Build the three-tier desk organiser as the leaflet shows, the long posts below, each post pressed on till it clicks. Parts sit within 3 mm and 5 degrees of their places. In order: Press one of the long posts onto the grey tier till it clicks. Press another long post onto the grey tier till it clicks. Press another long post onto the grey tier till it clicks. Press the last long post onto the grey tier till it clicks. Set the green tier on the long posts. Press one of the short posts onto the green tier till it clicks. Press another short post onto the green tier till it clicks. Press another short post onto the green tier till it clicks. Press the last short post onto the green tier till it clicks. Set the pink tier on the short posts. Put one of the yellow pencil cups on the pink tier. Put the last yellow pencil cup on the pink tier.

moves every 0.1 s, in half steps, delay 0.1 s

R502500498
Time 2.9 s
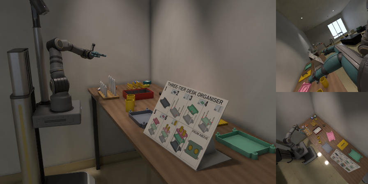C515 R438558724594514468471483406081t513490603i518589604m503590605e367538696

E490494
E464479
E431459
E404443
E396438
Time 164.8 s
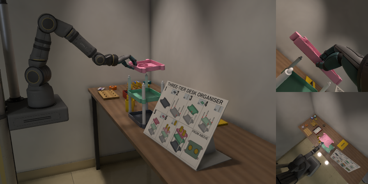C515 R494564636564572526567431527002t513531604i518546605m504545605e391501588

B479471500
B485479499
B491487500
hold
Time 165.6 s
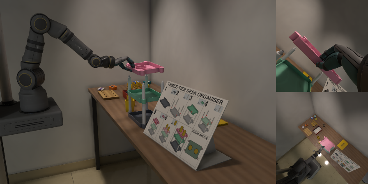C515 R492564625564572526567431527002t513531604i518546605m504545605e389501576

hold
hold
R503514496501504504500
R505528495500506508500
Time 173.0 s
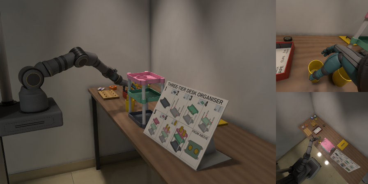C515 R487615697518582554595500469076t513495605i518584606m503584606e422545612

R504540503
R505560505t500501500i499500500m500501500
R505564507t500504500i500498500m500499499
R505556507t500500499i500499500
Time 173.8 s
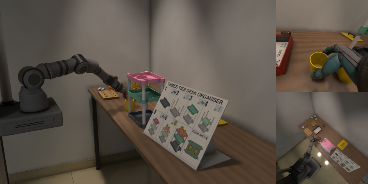C515 R487628698518582554595500469068t513500605i518579606m503580605e422555616

Rt500502500i500499500m500498500
Rt500504500i500497500m500495500
Ri500497500m500495500
Rt500504500i500497500m500495500
Rt500504500i500497500m500495500
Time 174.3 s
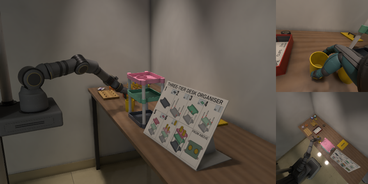C515 R487628698518582554595500469060t513503605i518576606m503575605e422556617

Ri500497500m500495500
Rt500504500i500497500m500495500
Ri500497500m500495500
Rt500499500i500496500m500501500
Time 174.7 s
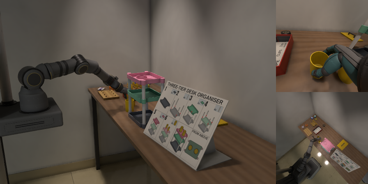C515 R487628698518582554595500469054t513506605i518573606m503571605e422556617

Rm500501500
Ri500496500
Rt500503500i500500499m500498500
Rt500508500i500498500m500497500
Rt500513500i500496500m500496500
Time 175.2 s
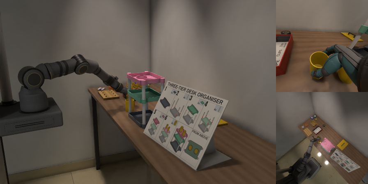C515 R487628698518582554595500469053t513505605i518571605m503570605e422556617

Ri500494500m500496499
Rt500511499i500492499m500494499
hold
hold
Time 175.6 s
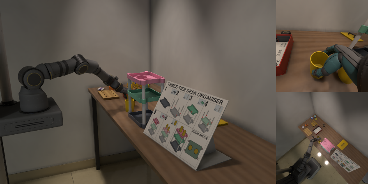C515 R487628698518582554595500469050t513507605i518570605m503570605e422556617

Ri500494500
hold
hold
R500474498
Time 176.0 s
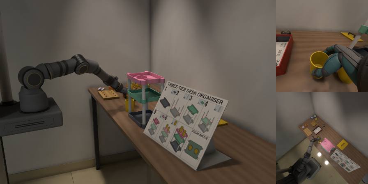C515 R487628698518582554595500469050t513507604i518570605m503569605e422556617

R501446494
R506410481502504502500
R509388463502506502500
R514374448500510500500
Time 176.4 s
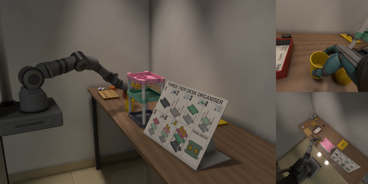C515 R488617696518582554594501467050t513507604i518570605m503569605e422548613

R516368438500514500500
R517368432498516500500
R517368432500518500500
R518370430500518500500
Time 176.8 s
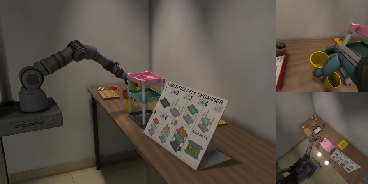C515 R491597686523582552592500460050t513507604i518570605m503569605e421533605

R517370432500516502500
R517370432500514502500
R517368434500512502500t501511500i499494500
R517370432500514500500
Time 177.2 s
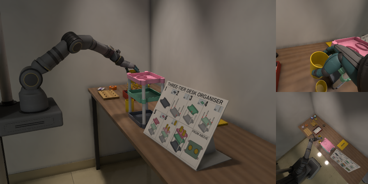C515 R494576676527582551588501452051t513507605i518570605m503569605e418523597

R522374427498514500500
R527386416498516500500
R536404401500518500500
R543434386500518500500
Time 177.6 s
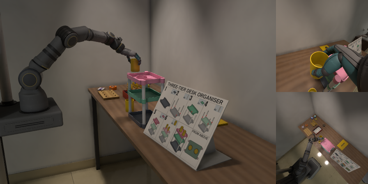C515 R498558663531582548584500445051t513507605i517570606m503569605e414516590

R546466379500516500500
R545502386500512500500
R537530405500510500500
R527542436
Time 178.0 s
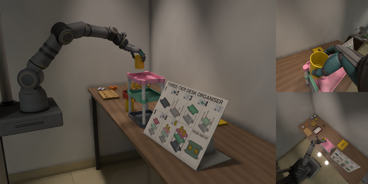C515 R505555646534582546579500439051t513507605i517570606m503569605e412512582

R515544466
R507530487
hold
hold
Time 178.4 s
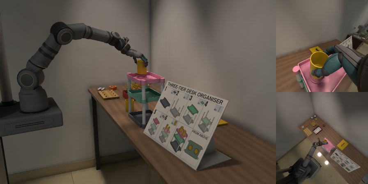C515 R506561641535582545578500438051t513507605i517570606m503569605e412512581

hold
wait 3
R496510499
R494520499498500498500
R494524499
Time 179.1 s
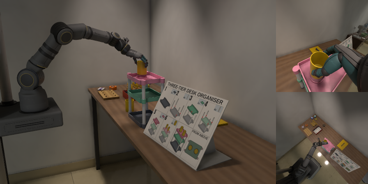C515 R506562641535582545578500438051t513507605i517570606m503569605e412512581

R498522500
R500520500
R500518498
R500514498
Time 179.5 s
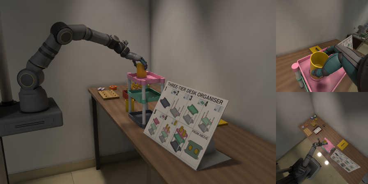C515 R506565642536582544578499438051t513507605i517570606m503569605e412513581

hold
hold
R500500500
Rt499511499m501496499
hold
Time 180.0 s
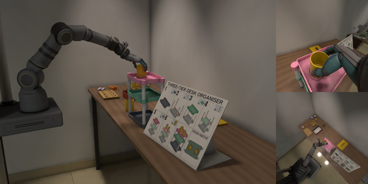C515 R506567641536582544578499438051t513507605i517570606m503569605e412513581

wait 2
Rt500508500i500495500m500497500
Rt500503500i500498500m500499500
Rt500499500i500501500m500501500
Rt500499500i500501500m500501500
Rt500498500i500502500m500502500
Rt500498500i500503500m500503500
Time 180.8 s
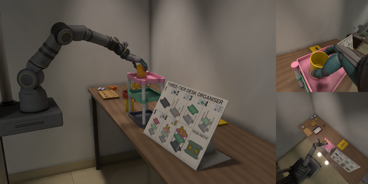C515 R506567642536582544578499438055t513504605i518572606m504572605e412513581

Rt500494500i500506500m500507500
Rt500494500i500508500m500508500
hold
Rm500504500
R500496498t500497500i500503500m500503500
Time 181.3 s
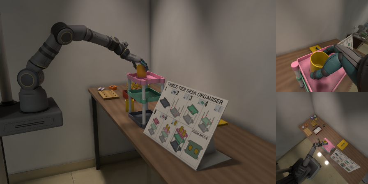C515 R506567642536582544578499438069t513499605i518580606m504579605e412513581

R497474493t500497500i500504500m500504500
R492448488e487488485
R490422488
R489412496
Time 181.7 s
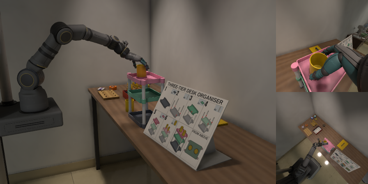C515 R505562641536582544578499438076t513496604i518584606m503583605e411511580

R481424525500502500500
R468446557500506500500
R456474591500510500500
R451498613500514500500
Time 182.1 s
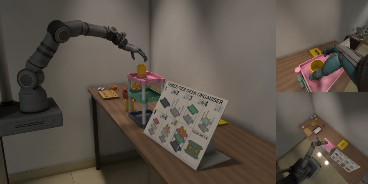C515 R501551645537582544577499437076t513495604i518584606m503584605e410511583

R452528619500516500500
R459556616500518500500
R466584601500516500500
R471604586502512500500
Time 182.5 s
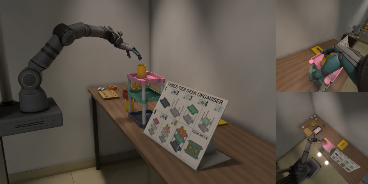C515 R494556663540582540571499430076t513495605i518584606m503584605e414518596

R471618568
R469628553
R469632533
R470636517500502500500
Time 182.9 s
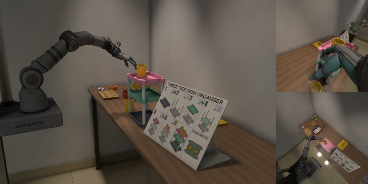C515 R490574674542582539568500427076t513495605i518584606m503584605e416526605

R474638495
R480638480
R485636471502502500500
R490628469502502502500
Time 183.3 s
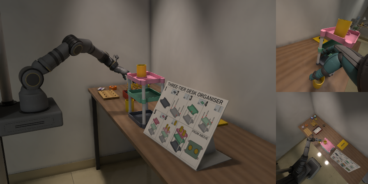C515 R486596674542582539568500427076t513495605i518584606m503584605e418531607

R493606474
R495580483500502502500
R498546491
hold
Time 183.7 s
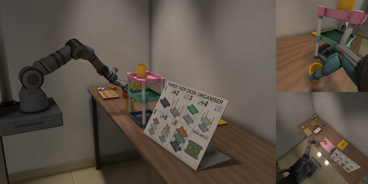C515 R485612671542582539567501426076t513495605i518584606m503584605e420535608

hold
hold
R500500498
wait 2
R502520498t500504500i500496500m500496500
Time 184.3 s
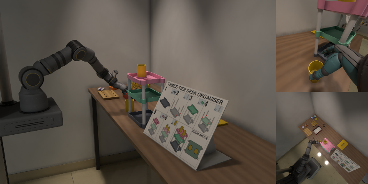C515 R485614670542582538567500426076t513495605i518584606m503584605e421536609

R504542501
R506562501
R507566503t500504500i500499500
R506558503t499500500
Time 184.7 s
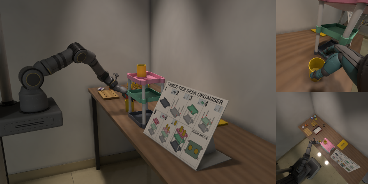C515 R485622671542582538567500426068t513500605i518580606m503580605e422541611

R506544503
R504528501
Rt500499500
hold
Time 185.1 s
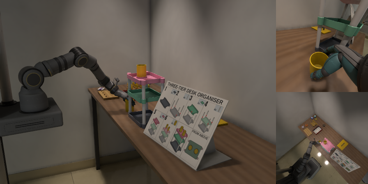C515 R486628671542582538567500426068t512499605i518580606m503580605e422545612

Rt500502500i500499500m500497500
Rt500505500i500497500m500495500
Rm500495500
Rt500504500i500497500m500495500
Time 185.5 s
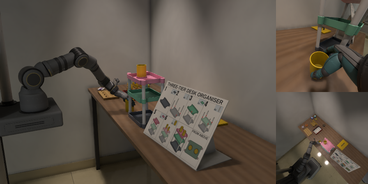C515 R486628671542582538567500426062t513503605i517577606m504576605e422545612

Rt500504500i500497500m500495500
Rt500504500m500495500
Rt500504500i500497500m500495500
Rt500501500i500497500m500498500
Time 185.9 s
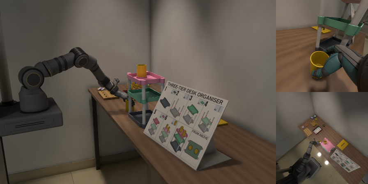C515 R486628671542582538567500426054t513506605i517574606m504571605e422545612

Rt500499500m500501500
Ri500497500m500501500
Ri500497500
hold
Ri500501500
Rt500505500i500499500m500498500
Rt500509500i500496500m500497500
Rt501512499i500494499m500496499
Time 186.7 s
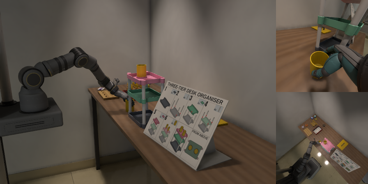C515 R486628671542582538567500426052t513506605i517571606m504571605e422545612

Ri500494499
Rt501511499i500492499m500495499
hold
Rt500511500m500495500
hold
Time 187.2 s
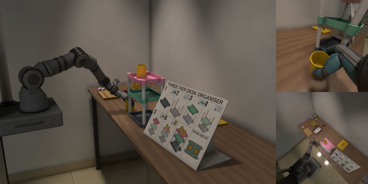C515 R486628671542582538567500426051t513507604i518570605m503570605e422545612

hold
R500474500
R500446500
R500406500
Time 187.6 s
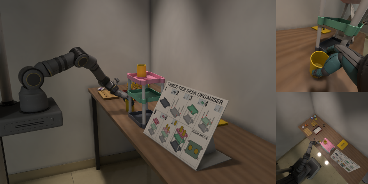C515 R486625671542582538567500426051t513507605i518570605m503570605e422544612

R498380498500502498500
R498362500500504500500
R498354500500506500500
R496352501500506500500
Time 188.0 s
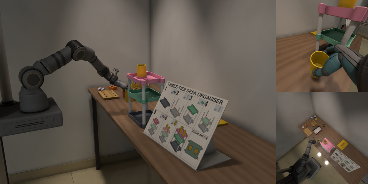C515 R486606671543582538566500425051t513507605i518570605m503570605e419533608

R496352501500508500500
R491352502
R490352500500506500500
R492354488
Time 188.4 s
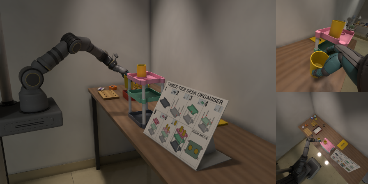C515 R485583672544582536563500422051t513507605i518570605m503570605e415524605

R497358473500504500500
R505364452500500500500
R515372434500498500500
R524382417500494500500
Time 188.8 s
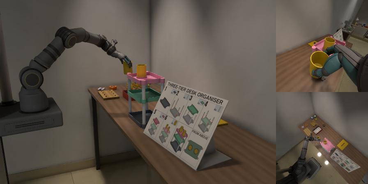C515 R485561666545582536562500422051t513507605i518570605m503570605e410516599

R533392407500492500500
R543404396500492500500
R552418390
R563438384500496500500
